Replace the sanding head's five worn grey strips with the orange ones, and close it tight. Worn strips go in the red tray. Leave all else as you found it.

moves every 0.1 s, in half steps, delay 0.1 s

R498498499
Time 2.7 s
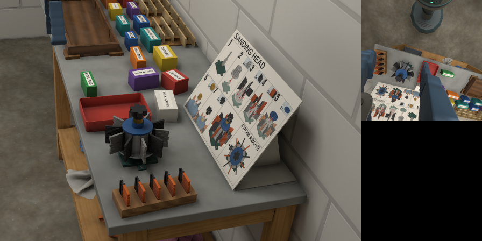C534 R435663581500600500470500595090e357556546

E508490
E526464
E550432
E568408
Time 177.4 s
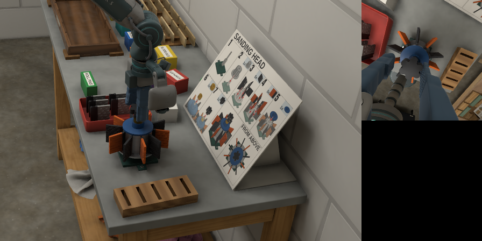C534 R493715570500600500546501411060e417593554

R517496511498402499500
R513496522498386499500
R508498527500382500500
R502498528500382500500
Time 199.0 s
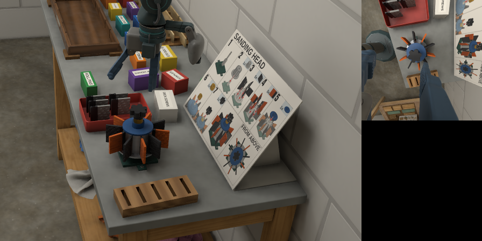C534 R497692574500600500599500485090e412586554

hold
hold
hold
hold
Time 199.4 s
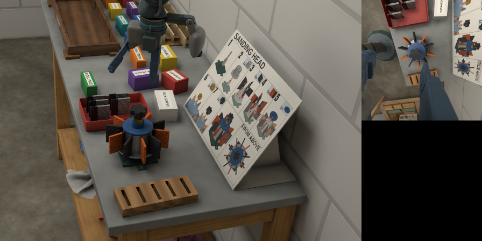C534 R497689574500600500599500485090e411586554

hold
hold
hold
hold
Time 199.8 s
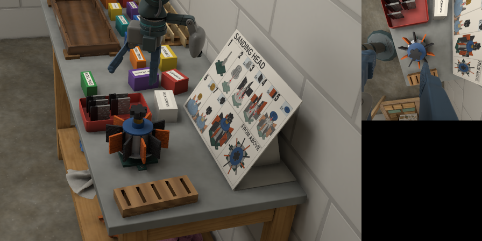C534 R497689574500600500599500485090e411586554

hold
hold
hold
hold
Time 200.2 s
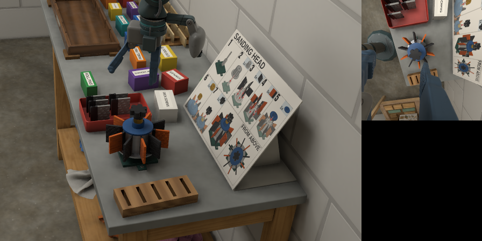C534 R497689574500600500599500485090e411586554

done
